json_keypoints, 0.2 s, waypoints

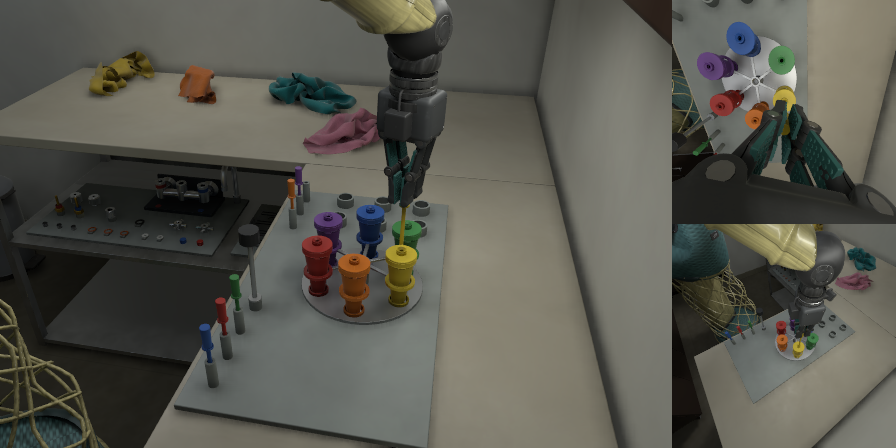R 798 -394 225, 0 0 -100, 53 -85 0, 6. Camera 392 -1030 627, 36 77 -53, 91 -42 0
{"arm": {"points": [798.1, -394.0, 345.0, 790.6, -382.9, 225.1, 804.7, -405.3, 225.0]}}

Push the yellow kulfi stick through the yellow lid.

{"arm": {"points": [798.0, -394.0, 313.4, 792.6, -385.6, 193.4, 803.2, -402.6, 193.4]}}
